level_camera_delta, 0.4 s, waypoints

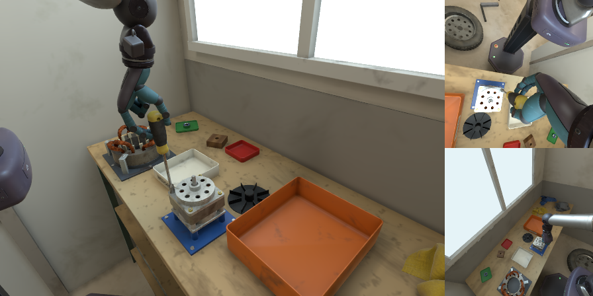R -159 240 507, 44 88 16, -87 46 -16, 33, tips 15 24 124, 24 72 125, 6 72 125, -10 43 56, -22 42 51. Base. Camera 1360, -3 51 86, 100 5 0

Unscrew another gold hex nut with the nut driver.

R501500500500499499505t500496500i500503500m500504500r500500500l501499501 B500500500
